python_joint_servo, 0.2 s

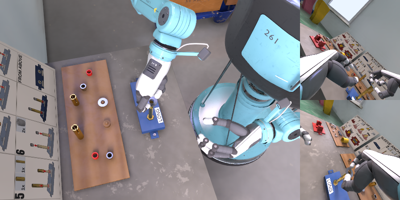R joints 62 41 -50 128 39 -90 57, 507 -138 117, 6 11 -99, 99 14 8, 13, tips 17 26 106, 17 65 108, 6 44 68. L joints 1 13 -32 128 -15 -24 109, 459 9 123, 43 -90 0, -90 -43 0, 31, tips 15 -23 124, 21 -70 125, 4 -70 125. Torso joints 227. Base. Camera 722 67 720, -32 -32 -89, -74 68 3
right.servo_j([1.090, 0.718, -0.867, 2.227, 0.682, -1.575, 1.003])
right.gripper.move(0.013)
right.move_thumb(0.017, 0.026, 0.106)
right.move_index(0.017, 0.065, 0.108)
right.move_middle(0.006, 0.044, 0.068)
left.servo_j([0.023, 0.235, -0.553, 2.242, -0.254, -0.419, 1.905])
left.gripper.move(0.031)
left.move_thumb(0.015, -0.023, 0.124)
left.move_index(0.021, -0.070, 0.125)
left.move_middle(0.004, -0.070, 0.125)
torso.move(0.227)
base.move(0.000, 0.000, 0.000)

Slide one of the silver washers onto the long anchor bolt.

right.servo_j([1.069, 0.724, -0.868, 2.223, 0.673, -1.551, 1.004])
right.gripper.move(0.011)
right.move_thumb(0.017, 0.028, 0.106)
right.move_index(0.018, 0.062, 0.106)
left.gripper.move(0.032)
left.move_thumb(0.015, -0.024, 0.124)
left.move_index(0.021, -0.069, 0.126)
